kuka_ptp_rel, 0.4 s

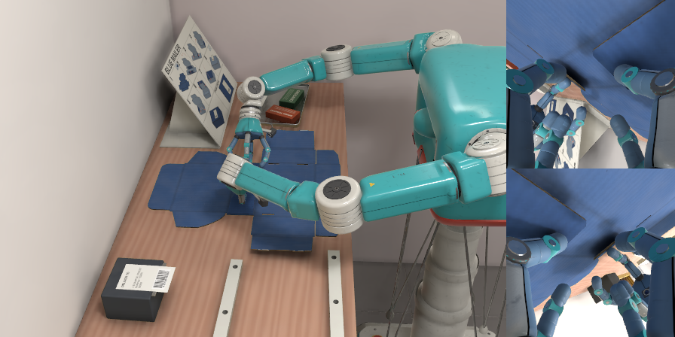R joints 69 35 -60 59 116 -63 -67, 585 -76 945, 0 73 -68, 0 68 73, 59, tips 0 -36 123, 37 0 123, 0 37 123, -37 0 123. L joints 75 27 -67 54 120 -58 -65, 587 11 944, 0 -73 -68, 1 68 -73, 59, tips 0 36 123, 37 0 123, 0 -37 123, -37 0 123. Torso joints 460. Base. Camera 411 1330 1928, 9 -81 -58, -100 -8 -4

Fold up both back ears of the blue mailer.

R: PTP_REL {A1 1.64, A2 1.85, A3 -0.93, A4 1.64, A5 -0.86, A6 -1.37, A7 2.20}
R: GRIP(59.4)
L: PTP_REL {A1 2.67, A2 2.25, A3 -3.25, A4 2.16, A5 1.19, A6 -0.37, A7 2.23}
